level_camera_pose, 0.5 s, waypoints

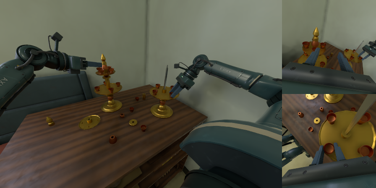R 183 261 484, -54 84 3, 6 0 100, 32. L -229 93 478, 52 24 82, 85 -2 -53, 60. Base. Head -39 29. Camera 441, 0 48 88, 100 0 0
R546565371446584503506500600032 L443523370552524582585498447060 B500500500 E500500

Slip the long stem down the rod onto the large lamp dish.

R547561371446584503506500600045 E499500
